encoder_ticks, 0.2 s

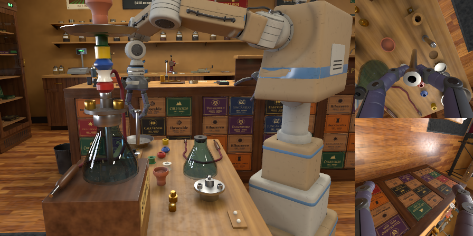R joints 7 69 -1 109 -57 -9 56, 449 -408 255, 63 32 -71, 46 58 67, 126, tips 0 -74 146, 0 74 147. L joints 113 52 -122 82 -76 14 -46, 420 456 255, 2 0 -100, 96 27 2, 7, tips 0 10 145, 0 -13 146. Torso joints 505. Base. Camera -334 1060 462, 66 -72 -22, -74 -67 -1
2131,2837,2038,3287,1401,1946,2689,126,0,-74,146,0,74,147,3328,2640,655,2978,1186,2211,1521,7,0,10,145,0,-13,146,505,0,0,2048

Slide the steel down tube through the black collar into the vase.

2130,2837,2038,3287,1403,1946,2687,126,0,-74,146,0,74,147,3303,2564,681,3061,1213,2198,1568,0,0,-22,123,0,35,109,506,0,0,2048
